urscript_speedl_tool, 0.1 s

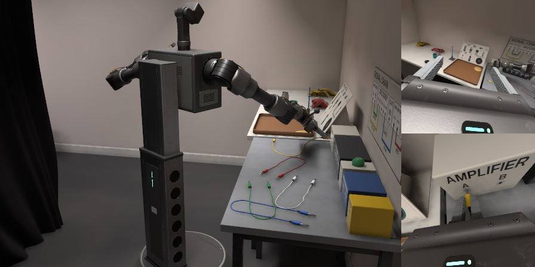R 685 674 2063, 76 62 -19, -25 0 -97, 13. L -43 279 2416, 99 7 10, 10 7 -99, 110. Base. Camera 1551, 0 30 95, 100 2 0

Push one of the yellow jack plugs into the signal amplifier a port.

speedl(in_tool([0.032, 0.002, 0.041, 0.00, 0.00, 0.00]), a=5) # right
rq_move(255) # right
speedl(in_tool([0.000, 0.000, 0.000, 0.00, 0.00, 0.00]), a=5) # left
rq_move(0) # left
set_base([0.000, 0.000, 0.00])
